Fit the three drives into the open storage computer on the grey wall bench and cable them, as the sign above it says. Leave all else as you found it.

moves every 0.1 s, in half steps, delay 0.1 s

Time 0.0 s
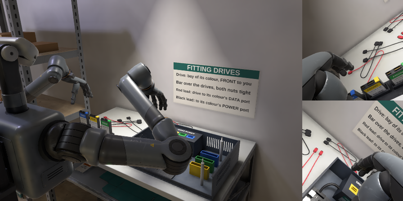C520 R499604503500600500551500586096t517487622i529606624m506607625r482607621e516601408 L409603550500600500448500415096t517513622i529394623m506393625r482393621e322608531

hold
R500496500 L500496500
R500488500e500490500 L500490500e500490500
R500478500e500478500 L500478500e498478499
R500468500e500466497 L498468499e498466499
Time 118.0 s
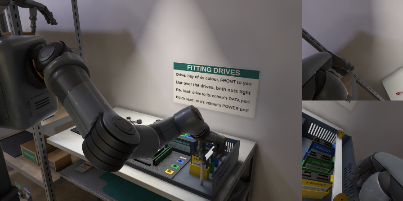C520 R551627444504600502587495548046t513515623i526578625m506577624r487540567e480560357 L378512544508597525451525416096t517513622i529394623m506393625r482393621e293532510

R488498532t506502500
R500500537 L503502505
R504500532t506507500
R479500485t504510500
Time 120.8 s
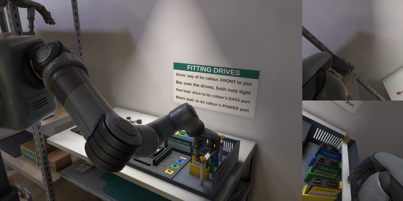C520 R549626450504600503587495548050t518511624i526578625m506577624r487540567e482562359 L376512544508597525451526416096t517513622i529394623m506393625r482393621e293533509

R459502438t500504500
R507498446t497501500e480480475 L498498493
R567496481e531482513 L498498496
R553500509t498499500e533494520 L505500504
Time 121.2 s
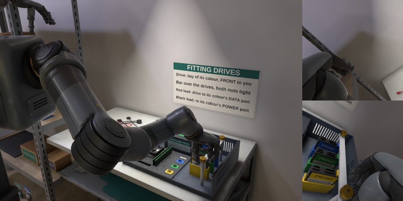C520 R548626442505600503587494548044t518517624i526578625m506577624r487540567e477560355 L376511543508596525451526416096t517513622i529394623m506393625r482393621e293532509

R504504517e506502505
R477502517e494510500
R473496516e497510503
R478496523e503512508
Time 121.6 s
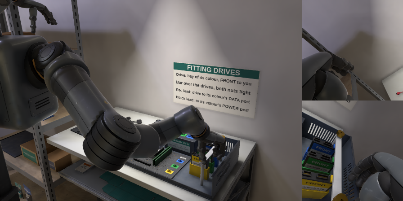C520 R551627444504600502587495548044t512517623i526578625m506577624r487540567e480559357 L378512544508597525451525416096t517513622i529394623m506393625r482393621e293532509

R484498534t507499501e509512513 L495500503
R497498540t507503500
R504498538t508507500
R485500505t504509500
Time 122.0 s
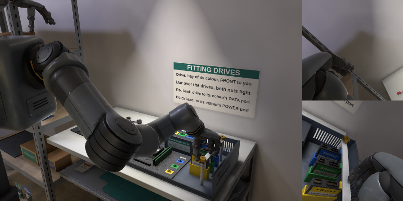C520 R549626450504600503587495548049t518512624i526578625m506577624r487540567e482561359 L376512544508597525451525416096t517513622i529394623m506393625r482393621e293532509

R463502473t500504500
R466498468t497500500 L498498493
hold
R498500499 L502502501
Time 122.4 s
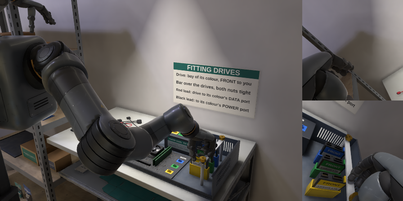C520 R544626447505600503587495548044t518517624i526578625m506577624r487540567e478562357 L376511544508597525451526416096t517513622i529394623m506393625r482393621e293532509

hold
hold
hold
R502500486496482505500t500505500i499494500m500495500
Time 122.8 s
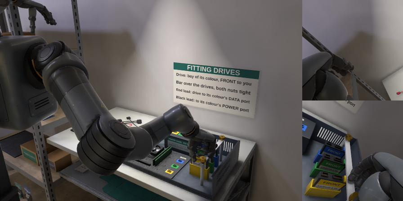C520 R544627447504600502587495548044t517516624i526578625m506577624r487540567e478562356 L377512545508597525451525416096t517513622i529394623m506393625r482393621e293532509

R504502477493464508500
R504500483496472507500i499494500
Rt500504500i499494500m500495500
R502500501t499504500i499494500m500495500 L499500502
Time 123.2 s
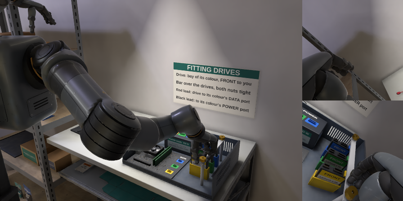C520 R544627444500600500578500563034t517521624i526571625m506573624r487540567e482552355 L377512544508597525451525416096t517513622i529394623m506393625r482393621e293532509

R499500502500506500500i499494500
R499500502500530500500t500504500i499493500m500495500e488534505
R500500500500554500500t500505500i499493500m500495500
R502502501498568499500t500505500i499493499m500495500
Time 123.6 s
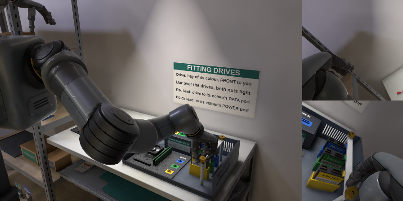C520 R544627444499600500586500551023t517525624i525564625m506567624r487540567e481555355 L376512544508597525451525416096t517513622i529394623m506393625r482393621e293533509

R502502501498566499500t500505500i500498499m500495500 L500500500
R500500500500540500500t500505500m500501500
R498500496500514500500t501504499i500497499m500498499 L501500498
Rt502513496i499492498m500493497r500500498e504496501
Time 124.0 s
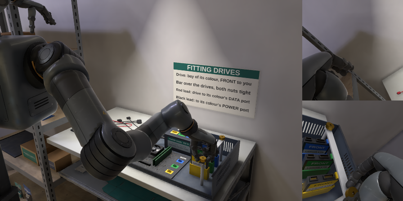C520 R545627445500600501599500516017t516529624i525561625m506565625r487540567e478568360 L377512545508597525451525416096t517513622i529394623m506393625r482393621e293532509

R500500497t502518494i499488497m500489496r500500497
Rt502519494i499487496m500489496
R500500497499504502500t503522492i499486495m500488495r500500497
R500500497499528502500t503524491i499486495r500500497
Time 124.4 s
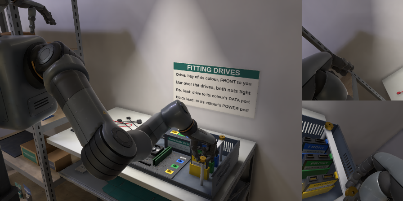C520 R545627444500600501599500515014t516531623i525560625m506563624r487541564e478567360 L377512544508597525451525416096t517513622i529394623m506393625r482393621e293532509

R500500497500556500500
R501500498500568500500r500500497e510550553
R500500497497566500500t504521492i499487495m500489495
R500500497497542500500t504519493i499488496m500490496r500500497
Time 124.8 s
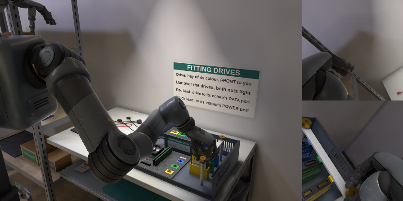C520 R545627445500600501597500476013t515531623i525559625m506563624r487541560e479575367 L377512545508597525451525416096t517513622i529394623m506393625r482393621e293532509

Rt505521492i499487495m500489495r500501497
Rt505524491i499487495m500488495
hold
R498500496499504502500t505524491r500501499
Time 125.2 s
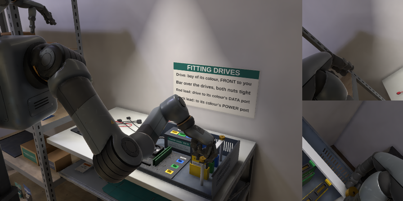C520 R545627445501600500593499464013t515531623i525559625m506563624r487541557e480579373 L377512544508597525451525416096t517513622i529394623m506393625r482393621e293532509

R498500496499530502500
R498500496502556501500
R498500496500568500500e505538565
R497500495499564502500
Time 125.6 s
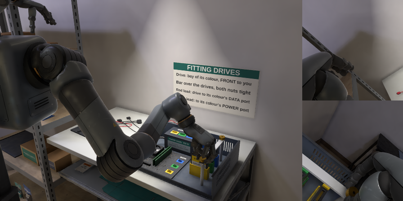C520 R546627445501600501580500440013t515531623i525559625m506563624r486542557e480583379 L377512545508597525451525416096t517513622i529394623m506393625r482393621e293532509

R497500495499542502500
hold
hold
R494500498t504518494i499490496m500491496 L495498496
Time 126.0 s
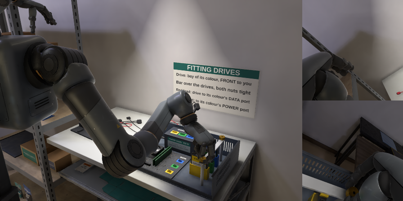C520 R546627444501600500563500422013t516531623i525559624m506563624r486542557e481588388 L377512545508597525451525416096t517513622i529394623m506393625r482393621e293532509

Rt501506499i500497499m500497499 L494498498
Rt498498500i500501500m500501500
Rt498498500i500502500m500501500
Rt498497500i500502500m500501500
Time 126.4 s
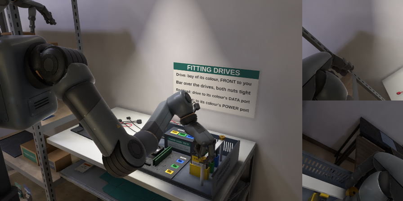C520 R546627444501600500562500422016t517531623i525560625m506565625r486542557e482588388 L377512544508597525451525416096t517513622i529394623m506393625r482393621e293532509

R495500496t499497500i500502500m500501500
Rt500494500i501507500m500505500r500499502
Rt500493500i501511499m500508499r500499505
Rt501495500i501510499m500505499r500498506
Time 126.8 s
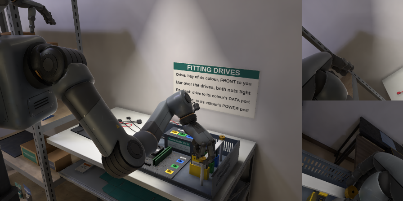C520 R545627444500600500562500422025t516526623i525566625m506569625r487542557e481588388 L377512544508597525451525416096t517513622i529394623m506393625r482393621e293532509

Ri500505500m500501500r500499506
Ri500500501r500499505
Rr500500504
R500500500500492500500
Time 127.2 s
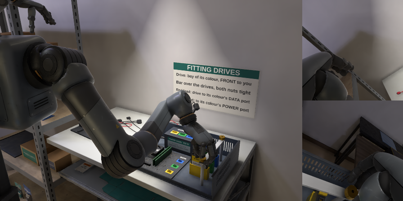C520 R545627444500600500563500422033t516522623i526573625m506572625r487540565e481588388 L377512544508597525451525416096t517513622i529394623m506393625r482393621e293532509

R500500500500456500500
R500500500500418500500e498450411
R498498499500398500500
R497498497502394501500 L501498496
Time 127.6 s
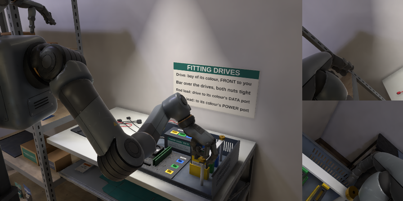C520 R545627444500600499588500453033t517522623i526572625m506571625r487540566e481583379 L376512545508597525451525416096t517513622i529394623m506393625r482393621e293532509

R497498497503394500500e486418409 L501500498
R498500499503394500500
R497500500501392498500e505400439
R496498502503400500500
